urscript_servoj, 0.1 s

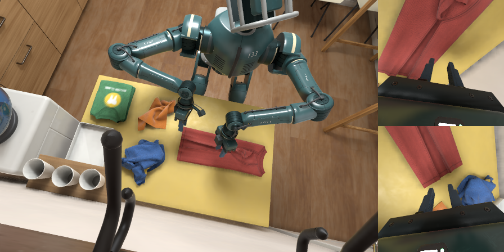R joints 101 54 -100 134 -111 80 5, 412 -175 860, 43 2 -90, 88 -24 41, 34. L joints 109 17 -107 98 86 -71 18, 501 15 871, 36 -2 -93, 84 44 32, 33. Torso joints 261. Base. Camera 735 -144 1796, -33 0 -94, -17 98 6
servoj([1.7665, 0.9442, -1.7389, 2.3303, -1.9324, 1.3905, 0.0954]) # right
rq_move(177) # right
servoj([1.9045, 0.2897, -1.8747, 1.7067, 1.4929, -1.2440, 0.3186]) # left
rq_move(179) # left
set_torso([0.261])
set_base([0.000, 0.000, 0.0000])

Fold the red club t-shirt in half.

servoj([1.7492, 0.9436, -1.7281, 2.3468, -1.9657, 1.4059, 0.2432]) # right
servoj([1.8960, 0.2592, -1.8675, 1.6697, 1.4995, -1.2471, 0.1619]) # left
set_base([0.000, 0.000, -0.0001])
